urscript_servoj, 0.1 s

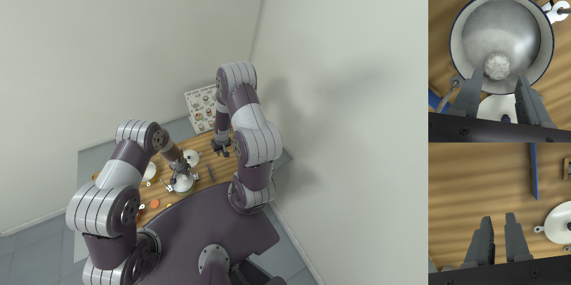R joints 10 22 35 116 1 7 -9, 336 -238 160, 0 0 -100, 4 100 0, 18. L joints -35 37 40 92 0 11 -12, 341 -10 91, 0 0 -100, 73 68 0, 44. Torso joints 822. Base. Camera 4 -33 884, 47 -24 -85, -45 -89 0
servoj([0.1766, 0.3926, 0.6052, 2.0217, 0.0208, 0.1262, -0.1614]) # right
rq_move(205) # right
servoj([-0.6139, 0.6445, 0.6957, 1.6139, 0.0036, 0.1844, -0.2127]) # left
rq_move(136) # left
set_torso([0.822])
set_base([0.000, 0.000, 0.0000])

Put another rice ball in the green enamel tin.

servoj([0.1751, 0.3930, 0.6044, 2.0210, 0.0174, 0.1269, -0.1564]) # right
servoj([-0.5116, 0.5758, 0.6904, 1.6659, 0.0041, 0.2086, -0.3015]) # left
rq_move(117) # left
set_base([0.000, 0.000, -0.0004])
